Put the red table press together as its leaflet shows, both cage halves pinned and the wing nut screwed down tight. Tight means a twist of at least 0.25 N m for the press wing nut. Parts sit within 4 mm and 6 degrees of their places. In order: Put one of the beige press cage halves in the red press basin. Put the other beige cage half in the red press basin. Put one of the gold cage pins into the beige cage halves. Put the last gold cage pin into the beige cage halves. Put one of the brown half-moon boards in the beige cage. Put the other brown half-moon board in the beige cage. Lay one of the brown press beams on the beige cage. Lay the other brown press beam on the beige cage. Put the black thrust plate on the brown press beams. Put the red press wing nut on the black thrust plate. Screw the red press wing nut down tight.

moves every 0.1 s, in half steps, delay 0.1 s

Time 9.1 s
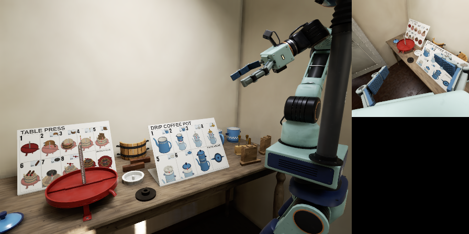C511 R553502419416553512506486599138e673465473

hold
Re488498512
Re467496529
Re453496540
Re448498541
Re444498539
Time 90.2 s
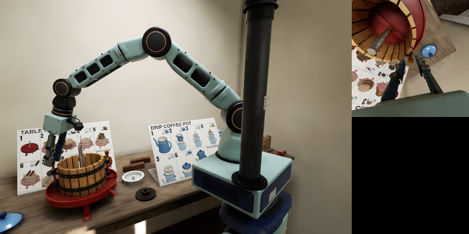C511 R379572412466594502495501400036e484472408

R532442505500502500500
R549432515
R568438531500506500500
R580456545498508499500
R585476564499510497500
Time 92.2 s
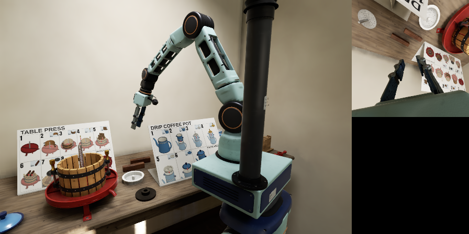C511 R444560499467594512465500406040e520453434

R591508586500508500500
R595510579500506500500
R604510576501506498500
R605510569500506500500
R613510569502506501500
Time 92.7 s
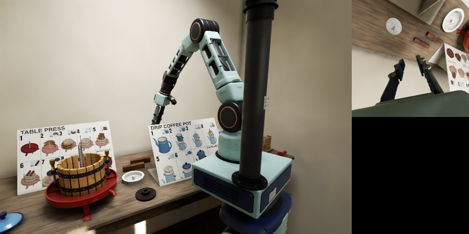C511 R469562522468594514459500409040e527455444

R617510569502506501500
R618510560501506498500
R618510549501506498500
R618510540500506500500
R621510535500506500500e535508519
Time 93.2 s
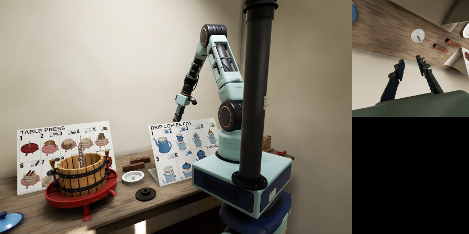C511 R500565539469594516454500411040e538457452

R619510531500506500500
R618508528500506500500
R623510524501508498500
R626510514501508498500
R626510503500508500500
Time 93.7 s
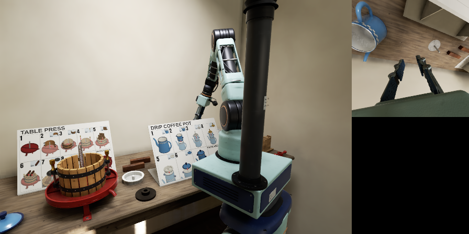C511 R534568547469594518449500414040e550460458

R628510497500508500500
R630510493500508500500
R626508491500508500500
R628510488500508500500
R625510486500508500500
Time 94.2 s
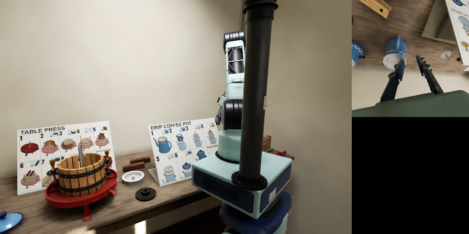C511 R569570546470593520443500418040e564462460

R623510477501508498500
R616510473501510498500
R572506480
R525502494
hold
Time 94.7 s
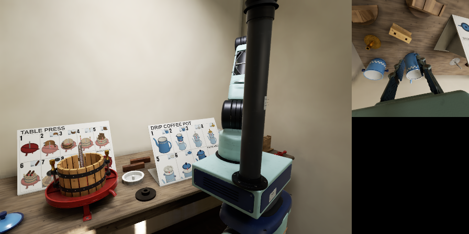C511 R599573541472593523437500422040e576466460

hold
R552504479500506500500
R603508463500512500500
R626510461499514502500
R621510472500514500500
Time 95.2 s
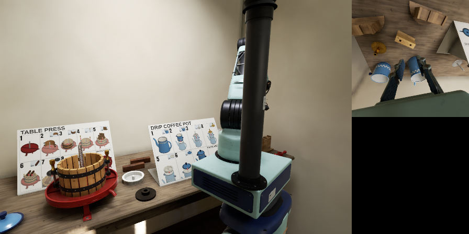C511 R610574537473593524434500425040e581467459

R621512492500514500500e556546515
R620512513500512500500e560564524
R614512531500512500500e564580526
R600510536503510499500e561584522
R570506530503508499500
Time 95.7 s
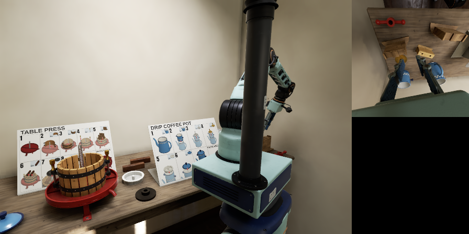C511 R643576537475593526425499433040e598483463

R543504521
R521502512501502498500
R507500504
hold
hold
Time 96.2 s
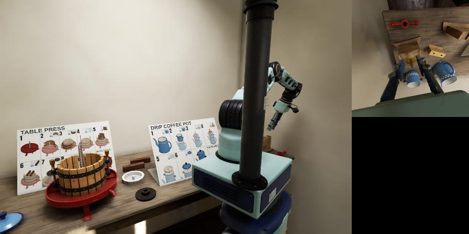C511 R654577541476593528423499436040e605495466

hold
hold
hold
R496516507501502498500
R490532513501504498500
R485546517
